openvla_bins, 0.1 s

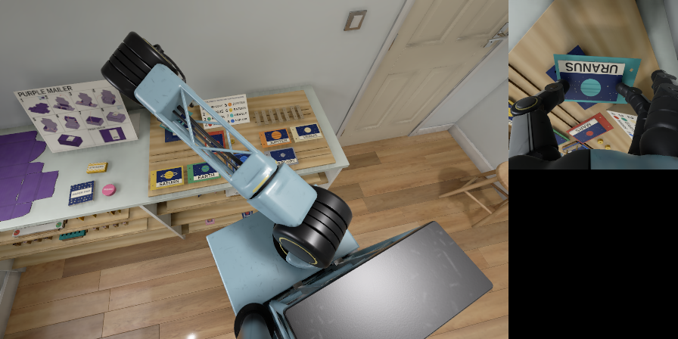R -402 -266 1113, -1 48 88, 46 -78 43, 84, tips 0 -56 176, 30 106 171, 0 52 178, -30 106 171. Camera 939, 0 -49 -87

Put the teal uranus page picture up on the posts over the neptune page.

143 136 120 128 114 103 117 128 128 128 128 128 128 128 128 128 128 128 128
